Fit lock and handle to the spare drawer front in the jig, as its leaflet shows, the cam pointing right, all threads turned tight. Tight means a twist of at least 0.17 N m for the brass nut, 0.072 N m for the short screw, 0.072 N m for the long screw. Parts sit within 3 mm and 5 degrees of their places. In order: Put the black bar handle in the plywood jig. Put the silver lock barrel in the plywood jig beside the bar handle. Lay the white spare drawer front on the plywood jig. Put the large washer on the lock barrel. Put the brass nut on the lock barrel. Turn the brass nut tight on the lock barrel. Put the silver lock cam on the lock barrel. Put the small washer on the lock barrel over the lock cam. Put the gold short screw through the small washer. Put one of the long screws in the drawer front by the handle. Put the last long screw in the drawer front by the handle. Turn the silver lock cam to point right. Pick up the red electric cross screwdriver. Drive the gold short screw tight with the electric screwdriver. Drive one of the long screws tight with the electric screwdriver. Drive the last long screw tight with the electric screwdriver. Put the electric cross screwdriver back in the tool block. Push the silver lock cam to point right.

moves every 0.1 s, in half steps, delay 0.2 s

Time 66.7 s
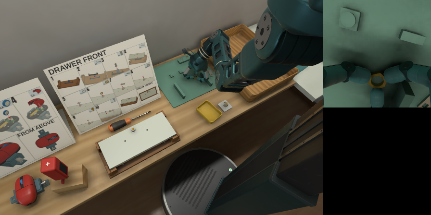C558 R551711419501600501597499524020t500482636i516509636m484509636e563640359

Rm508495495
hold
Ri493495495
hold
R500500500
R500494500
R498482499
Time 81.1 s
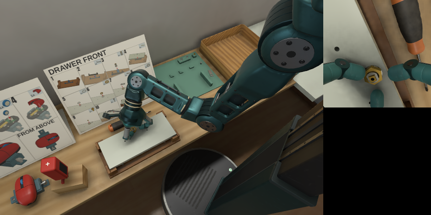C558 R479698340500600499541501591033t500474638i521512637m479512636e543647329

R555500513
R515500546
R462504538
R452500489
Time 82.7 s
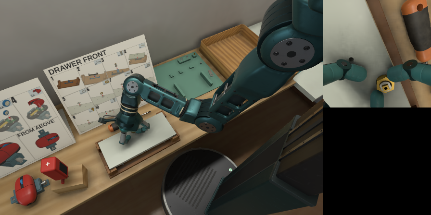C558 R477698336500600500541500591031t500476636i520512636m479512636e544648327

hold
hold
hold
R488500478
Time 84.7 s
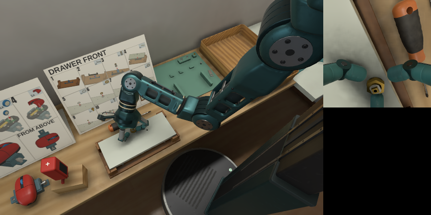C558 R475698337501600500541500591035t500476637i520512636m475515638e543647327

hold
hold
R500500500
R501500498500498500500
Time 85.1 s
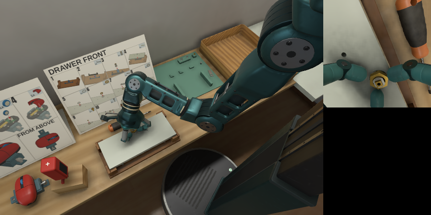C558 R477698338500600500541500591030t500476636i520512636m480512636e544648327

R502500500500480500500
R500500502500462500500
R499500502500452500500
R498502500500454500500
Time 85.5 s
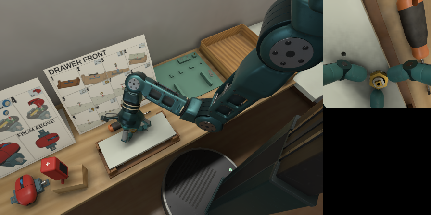C558 R478698338500600500536500593030t500476636i520512636m480512636e544648328

R498500500500472500500
R500500500500490500500
hold
hold
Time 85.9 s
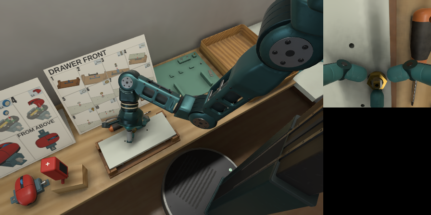C558 R477698338500600500508500600030t500476636i520512636m480512636e539646329

hold
hold
R498500500
R499500502
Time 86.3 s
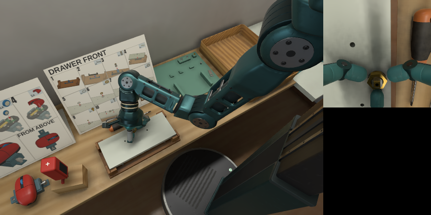C558 R477698338500600500507500600030t500476636i520512636m480512636e539646329

hold
hold
hold
Rt500505500i496498500m504498500
hold
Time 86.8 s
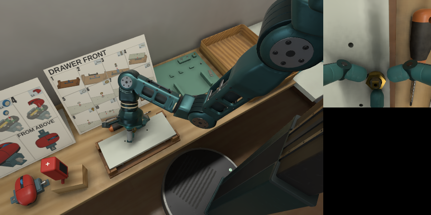C558 R477698339500600500507500600030t500476636i520512636m480512636e539646330

Ri496498500m504498500
Rt500499500i496498500m504498500
R500500500i496498500m500500501
Ri496498500m499500500
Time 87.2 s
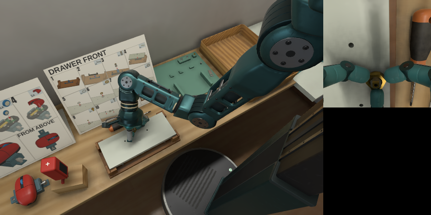C558 R477698339500600500507500600022t500480637i516509636m483510636e539646330

Rt500501500i499500500m501499499
Rt500506497i493496495m509495495
Rt500509494i489494491m513492491
Rt500507496i491495493m511494493
Rt500508495i489493491m513493491
Rt500509494i487492489m515492489
Rt500511493i485491488m517491487
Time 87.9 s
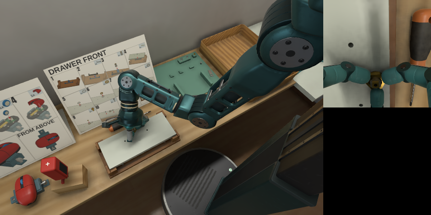C558 R477698339500600500507500600019t500481636i514508636m484509636e539646330

Rt500512492i483490486m518490485
Rt500513491i482490484m520489483
R500500500500508500500
R500500500500520500500
R500500500500530500500
R500500498500534500500
R500500498500530500500
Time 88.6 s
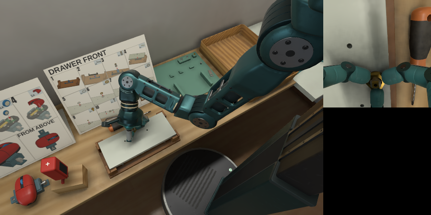C558 R477698339500600500513500599019t500481636i514508636m484509636e540646329

R500500498500522500500
R500500498500516500500
R500500498500512500500
R500500498500512500500
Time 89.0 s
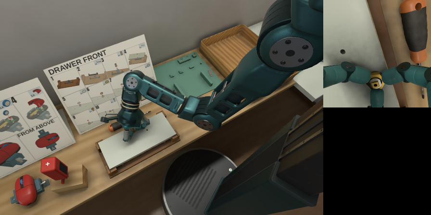C558 R477698339500600500533500595019t500481636i514508636m484509636e543647328

R500500498500512500500
R500500498500514500500
R500500498502514500500
R500500498502512500500
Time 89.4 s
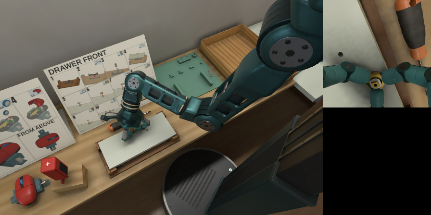C558 R477698339500600500540500592019t500481636i514508636m484509636e544648328

R500500498500512500500
R500500498500514500500
R500500498500514500500
R500500498500518500500
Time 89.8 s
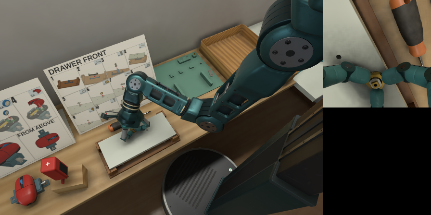C558 R477698339500600500547500588019t500481636i514508636m484509636e545648327

R498500499500526500500
R498500499500534500500i481490484m521489483
R500500500500492500500i481490484m521489483
Ri481490484m521489483
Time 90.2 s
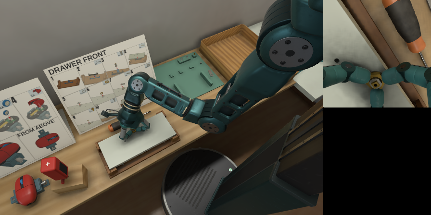C558 R477698339500600500557500582019t500481636i514508636m484509636e547648326

Ri481490484m520490483
Ri482490484m520490483
Rm520490483
R500500498500504500500m520490483
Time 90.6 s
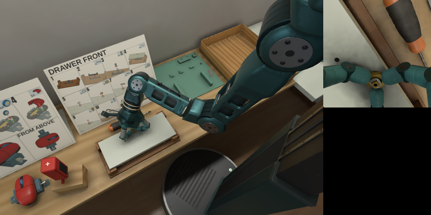C558 R477698339500600500554500584018t500481636i513508636m485509636e546648326

R500500498500514500500m520490483
R500500498500518500500m520490483
Rm520490483
Rm520490483
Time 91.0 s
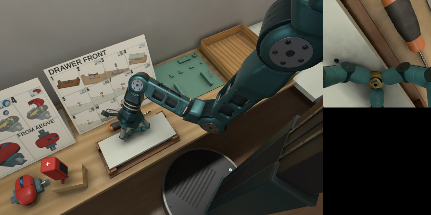C558 R478698339500600500558500582018t500481636i513508636m485509636e547648326

R498500499500502500500m520490483
Rm520490483
Rm520490483
Rm521490483
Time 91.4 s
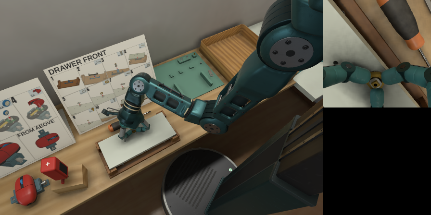C558 R478698339500600500562500579018t500481636i513508636m485509636e548648326

R498500499500504500500m521490483
R498500499500514500500m521490483
R498500499500518500500m521491483
Rm521491483
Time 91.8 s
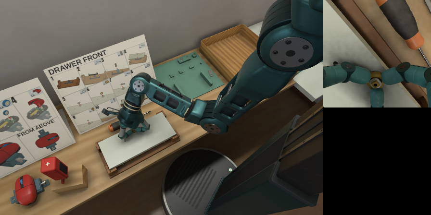C558 R478698339500600500563500577018t500481636i513508636m485509636e548648326

Rm521491483
R498500499500502502500m521491483
Rm521491483
Rm521491483
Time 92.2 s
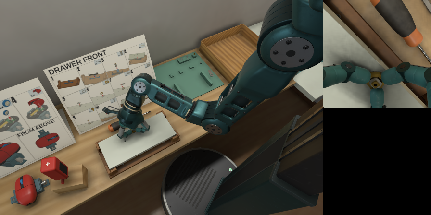C558 R478698339500600500568500573018t500481636i513508636m485509636e549649325

Ri481490484m521491483
R498500499500504500500i481490484m521491483
R498500499500514500500i481490484m521491483
R498500499500518500500i481490484m521491483
R498500499500512500500i481490484m521491483
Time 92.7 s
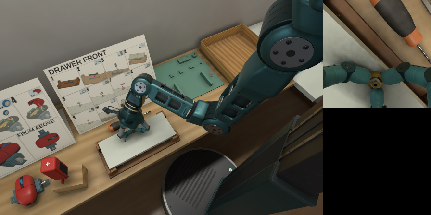C558 R478698339500600500569500572018t500481636i513508636m485509636e549649325

Ri481490484m521491483
Rt500513492i481490484m521491483
R498500499500502500500i481490484m521491483
Ri481490484m521491483
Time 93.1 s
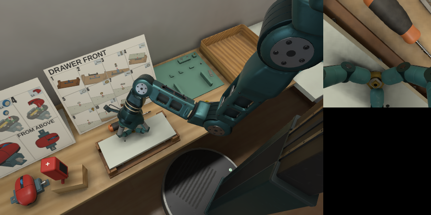C558 R478698339500600500575500566018t500481636i513508636m485509636e550649324

Ri481490484m521491483
R498500499500504500500i481490484m521491483
R498500499500514500500i481490484m521491483
R498500499500518500500i481490485m521491483
R498500499500512500500i481490485m521491483
Ri481490485m521491483
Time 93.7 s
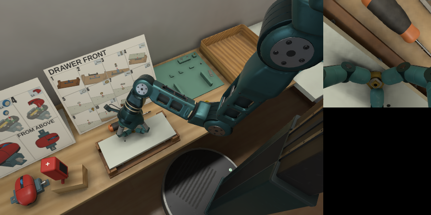C558 R478698339500600500578500563018t500482636i513508636m485509636e551649324

Ri481490484m521491483
R498500499500502500500i481490484m521491483
Ri481490484m521491483
Ri481490484m521491483
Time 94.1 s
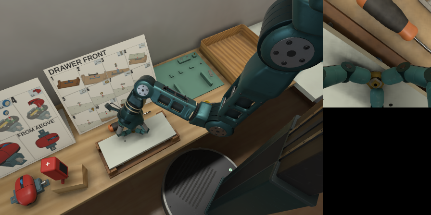C558 R478698339500600500581500559018t500482636i513508636m485509636e552649324

R498500499500504500500i481490484m521491483
R498500499500514500500i481490484m521491483
R498500499500520500500i481490484m521491483
Ri481490484m521491483
Ri481490484m521491483
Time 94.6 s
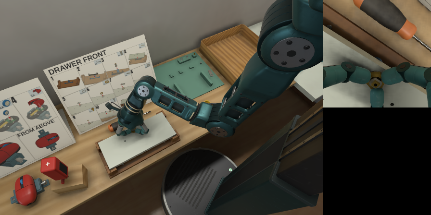C558 R478698339500600500584500554018t500482636i513508636m485509636e552649323

Ri481490484m521491483
Ri481490484m521491483
Ri481490484m521492483
Ri481490484m521492483
R500500500500500500500i481490484m521492483
Ri481490484m521492483
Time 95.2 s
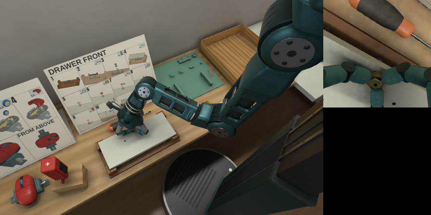C558 R478698339500600500586500551018t500482636i513508636m485509636e553649323

Ri481490484m521492483
Rt500512492i481490484m521492483
Ri481490484m521492483
Ri481490484m521492483
Ri481490484m521492483
Ri481490484m521492483
Rt500510494i484492488m518493487
Rt500504498i493497496m508497496
Rt500499500i500500501m500500501
Ri501501500m499501500
Rt500498500i502501500m498501500
